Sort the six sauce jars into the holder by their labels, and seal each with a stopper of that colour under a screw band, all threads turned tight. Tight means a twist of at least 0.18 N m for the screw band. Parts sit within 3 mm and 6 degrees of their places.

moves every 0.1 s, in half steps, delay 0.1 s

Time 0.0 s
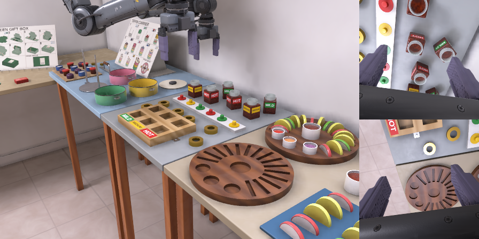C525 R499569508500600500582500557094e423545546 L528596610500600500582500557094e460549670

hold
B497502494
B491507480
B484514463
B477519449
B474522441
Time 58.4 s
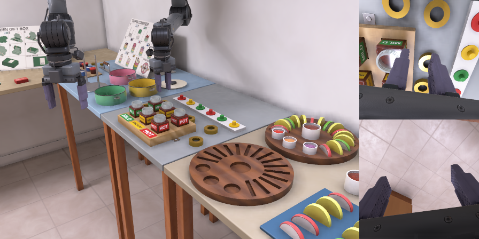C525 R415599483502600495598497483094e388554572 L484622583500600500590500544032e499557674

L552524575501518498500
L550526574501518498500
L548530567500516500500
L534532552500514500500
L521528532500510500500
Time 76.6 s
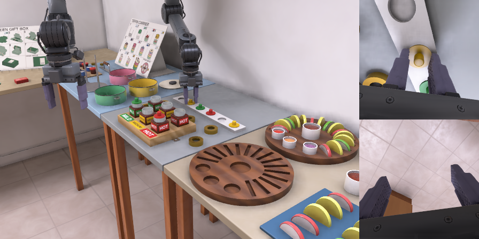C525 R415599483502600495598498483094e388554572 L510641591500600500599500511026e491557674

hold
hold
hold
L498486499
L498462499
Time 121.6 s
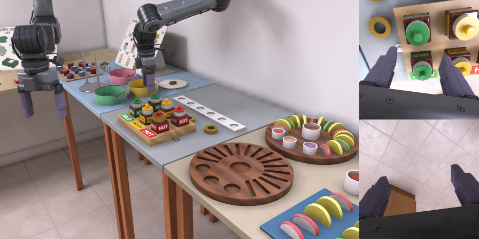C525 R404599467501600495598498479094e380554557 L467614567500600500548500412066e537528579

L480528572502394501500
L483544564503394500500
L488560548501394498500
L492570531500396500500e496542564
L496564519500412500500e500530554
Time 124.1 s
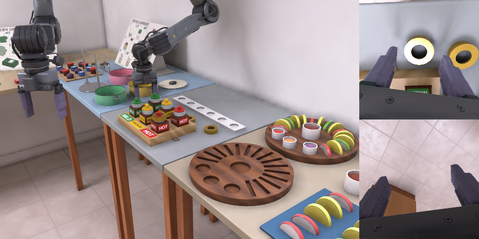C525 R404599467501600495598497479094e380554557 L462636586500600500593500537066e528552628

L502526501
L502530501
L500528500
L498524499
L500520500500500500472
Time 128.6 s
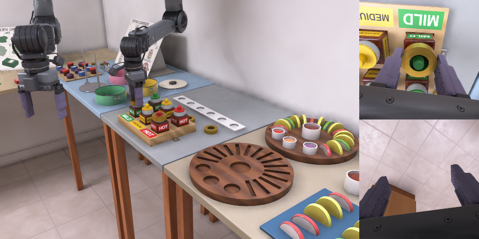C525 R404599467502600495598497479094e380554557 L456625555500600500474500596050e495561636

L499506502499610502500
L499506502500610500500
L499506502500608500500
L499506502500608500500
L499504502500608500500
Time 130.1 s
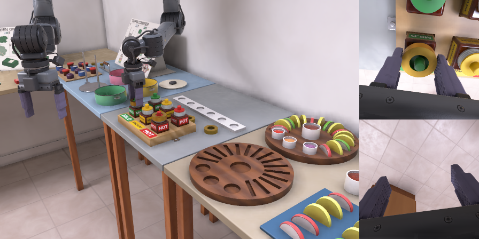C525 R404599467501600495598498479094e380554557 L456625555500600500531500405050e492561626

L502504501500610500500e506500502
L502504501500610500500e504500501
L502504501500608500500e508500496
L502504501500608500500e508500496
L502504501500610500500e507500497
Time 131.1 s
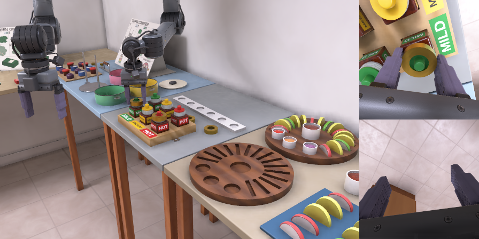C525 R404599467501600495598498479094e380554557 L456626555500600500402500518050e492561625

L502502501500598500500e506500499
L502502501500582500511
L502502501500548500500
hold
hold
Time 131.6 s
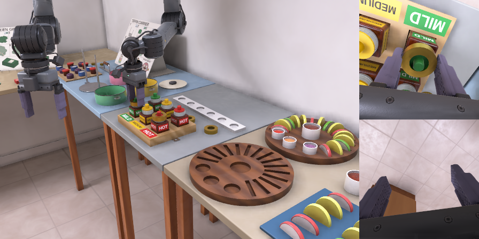C525 R404599467501600495598498479094e380554557 L456626555500600500436500576050e493561624

hold
hold
L500500500500494500500
L500500500500468500500
L500500500500436500500
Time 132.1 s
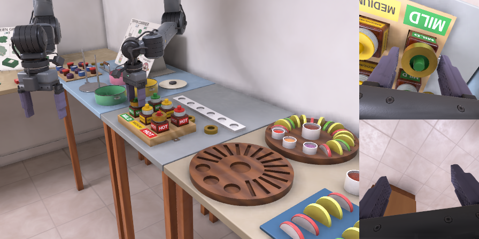C525 R404599467501600495598498479094e380554557 L456626555500600500432500573061e493561625

L500500500500414500500
L500500500500402500500
L500500500500400500500
L500500500498400499500
L500500500498398499500
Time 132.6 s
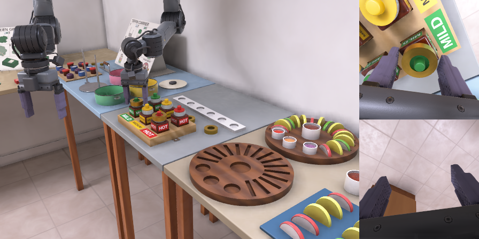C525 R404599467501600495598498479094e380554557 L456626555500600501400500494061e493561631

L500500500500398500500
L499500502500400500500
L500500500498400499500
L500500500498398499500
L500500500500398500500
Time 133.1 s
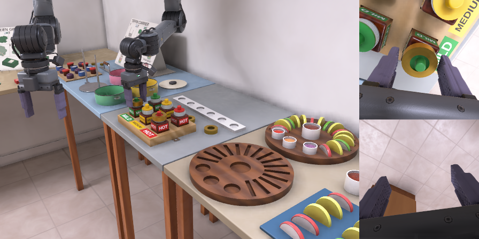C525 R404599467501600495598497479094e380554557 L456626555500600500449500414061e494561635

L498500499500400500500
L498500499500400500500
L501500498500398500500
L500500500500400500500
L500500500501410498500
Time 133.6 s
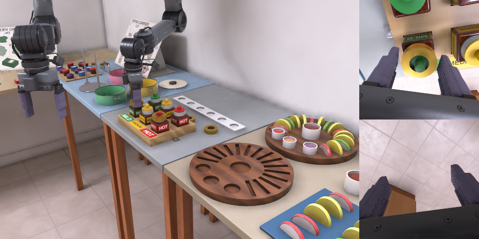C525 R404599467501600495598498479094e380554557 L456626555500600500544500410061e494561637

L500500500501424498500
L500500500500456500500
hold
hold
L500500500500500500477
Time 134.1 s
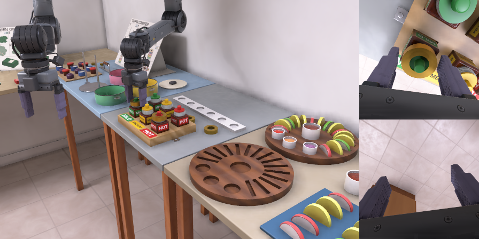C525 R404599467501600495598498479094e380554557 L456626555500600501579501439061e494561636

hold
hold
hold
hold
hold
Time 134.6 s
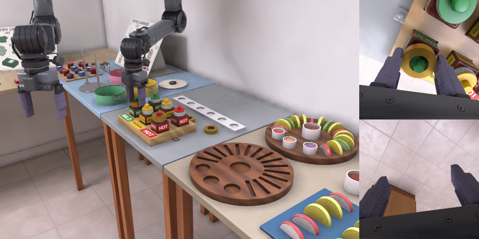C525 R404599467501600495598498479094e380554557 L456626555500600501579501439050e494561636

L500500500500506500490
L500500500500536500500
L500500500500568500500
L500500500498590499500
L500502500500602500500
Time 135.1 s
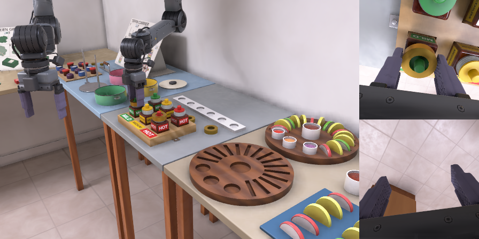C525 R404599467501600495598497479094e380554557 L456626555500600500544500410050e494561636

L500502500500606500500
L500502500499608502500
L500502500500608500500
L499502502500606500500e502500497
L500502500500606500500
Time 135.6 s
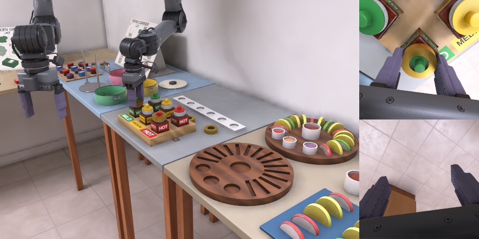C525 R404599467501600495598497479094e380554557 L456626555500600501445501416050e494561635

L499502502499608502500
L500502500502608501500
L499502502500608500500
L499502502499608502500
L499502502500606500500
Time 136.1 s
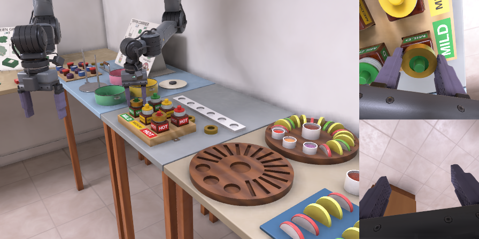C525 R404599467501600495598497479094e380554557 L456627555500600500400500506050e494561631

L499502502500600500500
L500502500502592501500
L498502499502576501500
L498500499500556500500
L499500502500530500500
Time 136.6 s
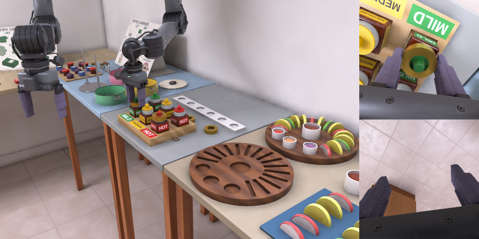C525 R404599467501600495598498479094e380554557 L456627555500600500432500573050e495561624

hold
hold
L499500502500502500516
hold
hold
hold
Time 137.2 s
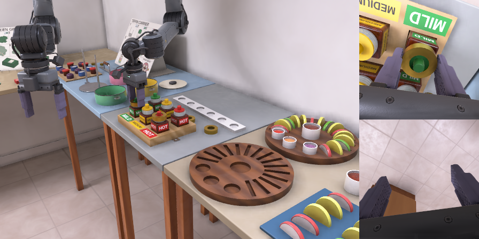C525 R404599467501600495598498479094e380554557 L456627555500600500435500576062e495561623

hold
hold
L500496497500496500500
L500480497500476500500
L500462500500450500500
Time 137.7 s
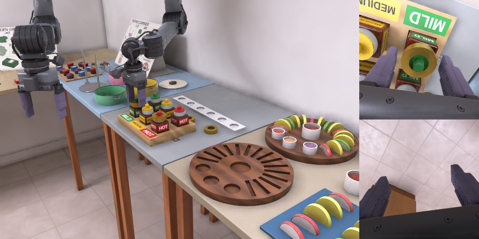C525 R404599467502600495598497479094e380554557 L456625555500600500430500571066e491561625

L510452503500430500500
L527452500500418500500
L552466496501408498500
L571482495501400498500
L581496494500396500500
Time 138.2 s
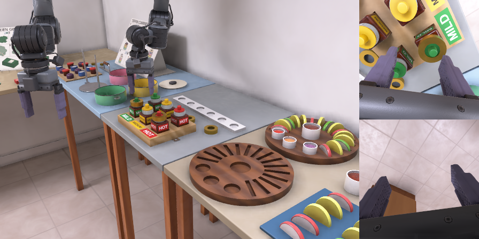C525 R404599467502600495598497479094e380554557 L466615554500600501400500497066e478560636

L582504493498396499500
L582506493500396497500
L579508493501396498500
L578512495500398500500
L578516495498398499500
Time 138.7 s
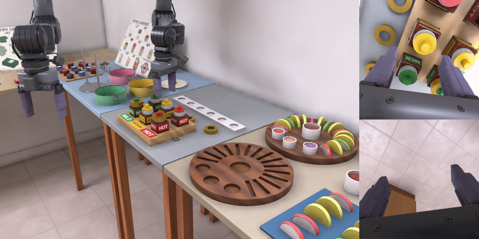C525 R404599467501600495598497479094e380554557 L489617553499600501450500414066e482560639

L575528495500396497500
L568540495501396498500
L554554494500396500500
L537564497498400499500
L520560500500418497500
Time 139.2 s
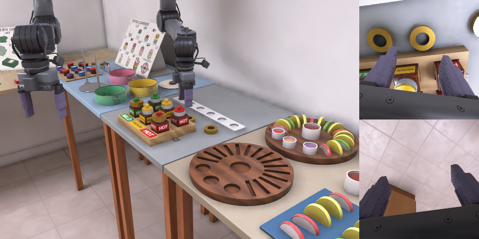C525 R404599467501600495598497479094e380554557 L506629552499600500546501411066e488560638

L508546499500438497500
L501524498500466500500
L499508502500490500500
hold
hold
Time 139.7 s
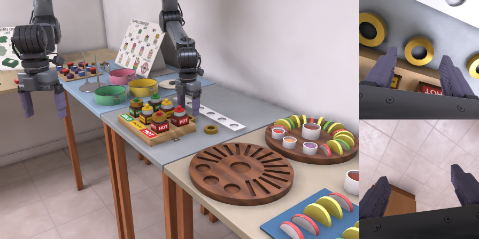C525 R404599467501600495598498479094e380554557 L507636552500600500570500429066e490561638

L500512497
L500526497
L498528499e496502492
L500526500e495502494
L498524499
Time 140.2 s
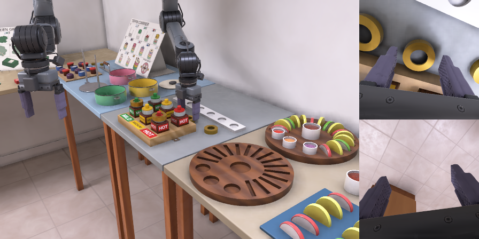C525 R404599467501600495598498479094e380554557 L506642551500600501570500428066e489561636

L501518498500500500472
L500510500
hold
hold
hold
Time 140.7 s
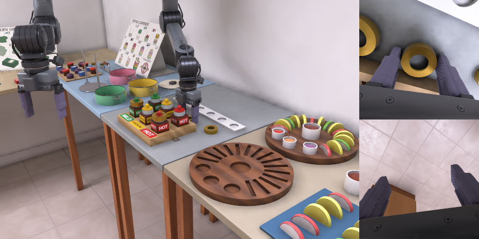C525 R404599467501600495598498479094e380554557 L507644551500600501570500428050e490561635

hold
L500496500500500500490
L500476500500498500490
L500454500500488500500
L498442499500452500500
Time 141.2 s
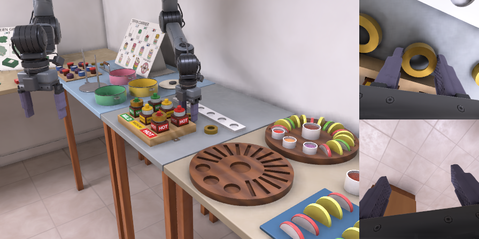C525 R404599467501600495598498479094e380554557 L507639551500600500573500431049e489561637

L497440498500416500500
L492442497500402500500
L488446496500400500500
L485450494501398498500
L479452492501398498500
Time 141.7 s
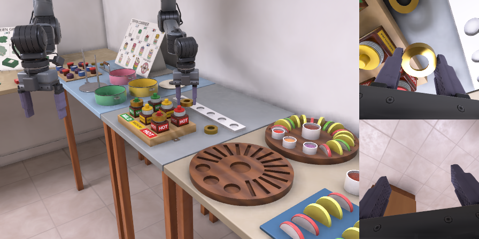C525 R404599467501600495598498479094e380554557 L504623550500600500599500515049e489561638

L473456490500398500500
L467462488500398500500
L460470483500398500500
L456480483500398500500
L450488484500398503500
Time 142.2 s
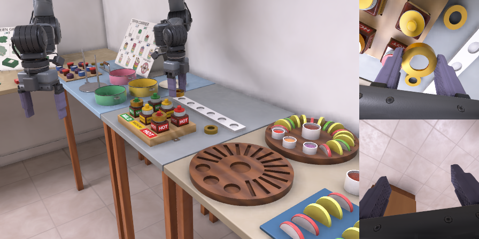C525 R404599467501600495598498479094e380554557 L494614547501600500542500591049e501561631

L450494484499398502500
L450498481500398500500
L450500481500398500500
L450502481500398500500e493498458
L449504482500398500500e482500467
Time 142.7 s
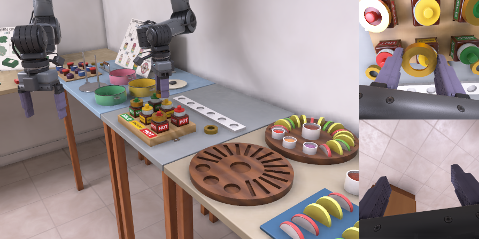C525 R404599467501600495598498479094e380554557 L480613541500600500448500585049e503560619

L449506482500398500500e474500471
L453508483500402500500e469500478
L462512487500418500500e465502490
L476514492500438500500e468502496
L490510497500466500500e481500499
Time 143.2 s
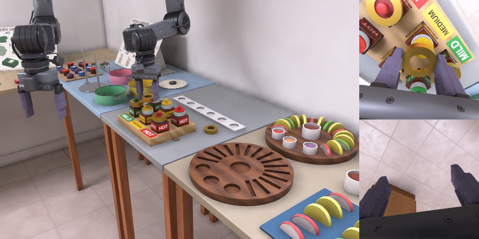C525 R404599467501600495598498479094e380554557 L469616538500600501402500520049e495560614

Le493500500
L500500500
hold
L500502500
L500514500
L499528502500498500500
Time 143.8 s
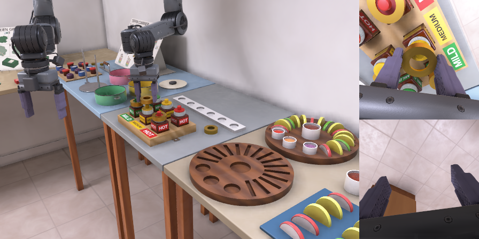C525 R404599467502600495598497479094e380554557 L468618537500600501401500515049e492560614

L499532502
L500526500
L500520500
L500518500500506500500
L500510500499536502500
